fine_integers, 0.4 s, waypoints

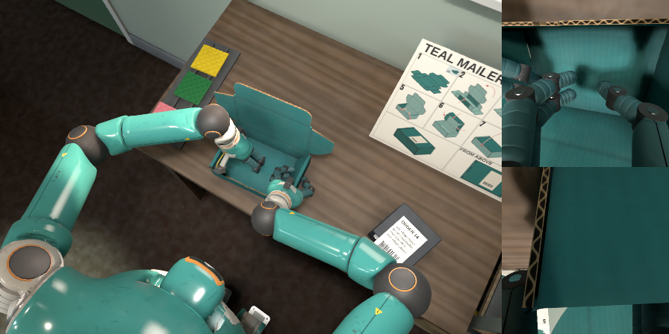R 500 -32 35, 68 5 -73, -7 100 0, 26, tips 0 -21 144, 12 25 146, -12 19 145. L 469 94 58, 6 -26 -96, 1 97 -26, 23, tips 0 22 147, 12 -17 147, -12 -18 147. Base. Camera 228 -149 1042, 22 23 -95, 51 -85 -8
50022,-3163,3520,-816,23945,345,2593,0,-2083,14404,1152,2550,14583,-1151,1891,14489,46872,9415,5784,15,30530,-4004,2294,0,2236,14680,1151,-1741,14674,-1152,-1795,14671,0,0,0

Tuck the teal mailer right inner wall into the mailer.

50022,-3164,3520,-816,23945,345,494,0,-940,14075,1152,1387,14383,-1151,959,14312,46868,9413,5784,8,30565,-4023,2011,0,1955,14557,1151,-1777,14685,-1152,-1824,14681,6,6,4
